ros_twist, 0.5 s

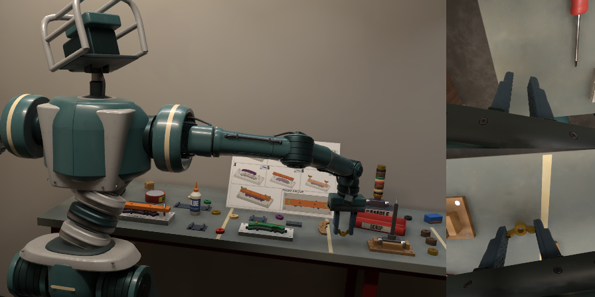R 343 -705 843, 1 0 -100, -17 99 0, 38. L 439 274 901, 0 -1 -100, -35 -94 1, 22. Base. Camera -1073 -529 1388, 96 16 -21, 17 -98 5

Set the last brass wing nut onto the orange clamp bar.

right_twist: {linear: {x: 0.005, y: 0.234, z: 0.071}, angular: {x: -0.01, y: 0.00, z: 0.86}}
right_gripper: {position: 0.028}
left_twist: {linear: {x: 0.000, y: 0.000, z: 0.000}, angular: {x: 0.00, y: 0.00, z: 0.00}}
left_gripper: {position: 0.022}
cmd_vel: {linear: {x: 0.000, y: 0.000}, angular: {z: 0.000}}
